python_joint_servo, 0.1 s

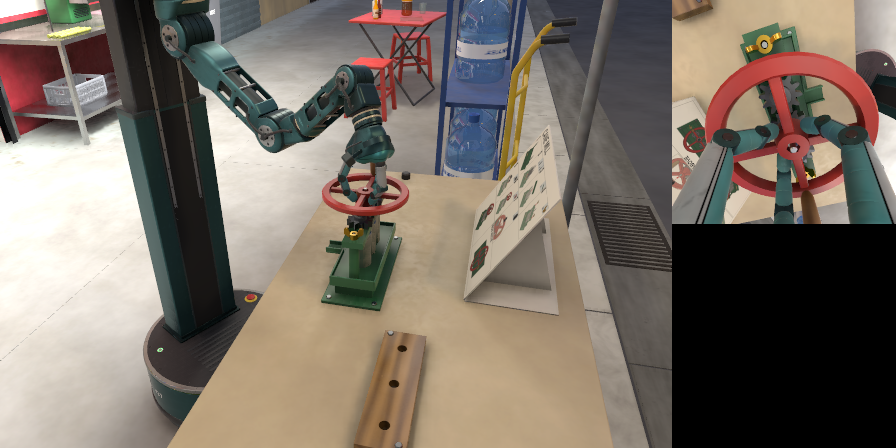R joints -8 49 82 -16 -96 -162, 634 52 199, -4 0 -100, -96 29 4, 34, tips 0 -16 151, 26 15 152, -25 15 152. Torso joints 627. Base. Camera 1319 -732 719, -62 61 -49, 72 70 -2
arm.servo_j([-0.144, 0.860, 1.437, -0.271, -1.683, -2.821])
arm.gripper.move(0.034)
arm.move_thumb(0.000, -0.016, 0.151)
arm.move_index(0.026, 0.015, 0.152)
arm.move_middle(-0.025, 0.015, 0.152)
torso.move(0.627)
base.move(0.000, 0.000, 0.000)

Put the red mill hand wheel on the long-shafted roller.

arm.servo_j([-0.143, 0.853, 1.435, -0.269, -1.677, -2.819])
arm.gripper.move(0.019)
arm.move_thumb(0.000, 0.008, 0.138)
arm.move_index(-0.011, -0.003, 0.130)
arm.move_middle(0.011, -0.001, 0.131)
